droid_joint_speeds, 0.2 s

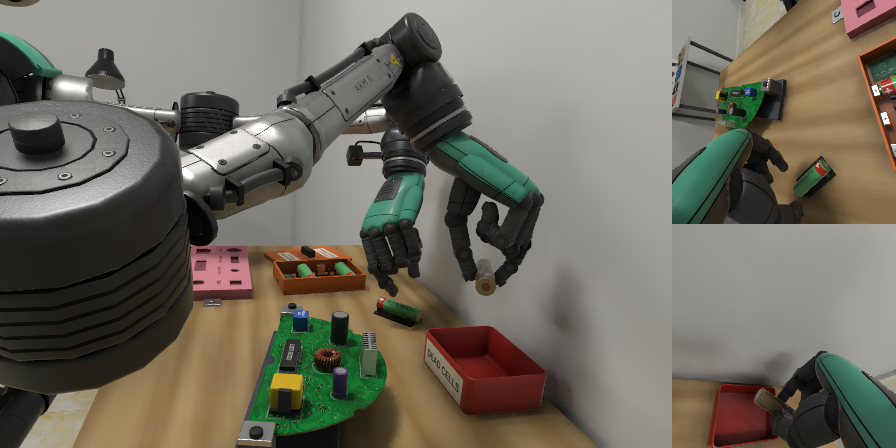R joints 92 26 -62 84 39 -102 70, 659 -137 928, -1 -1 -100, 88 -47 0, 5, tips 15 33 124, 16 61 125, 7 45 63, -10 43 56, -22 42 50. L joints 99 15 -77 52 106 -88 -112, 636 28 860, 37 -11 -92, 76 61 23, 23, tips 15 -21 124, 16 -73 125, 6 -44 75, -10 -40 66, -21 -39 60. Torso joints 151. Base. Camera 420 -532 1071, 20 95 -23, 98 -20 6

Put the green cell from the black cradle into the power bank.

[0.00, 0.01, 0.00, 0.01, 0.00, 0.00, 0.00, 1.00, 0.000, 0.000, 0.000, 0.000, 0.000, 0.000, 0.000, 0.000, 0.000, 0.000, 0.000, 0.000, 0.000, 0.000, 0.000, -0.20, 0.04, -0.02, 0.05, -0.09, 0.12, -0.06, 0.76, 0.000, 0.000, 0.000, 0.000, 0.000, 0.000, 0.000, 0.000, 0.000, 0.000, 0.000, 0.000, 0.000, 0.000, 0.000, 0.000, 0.000, 0.000, 0.00]
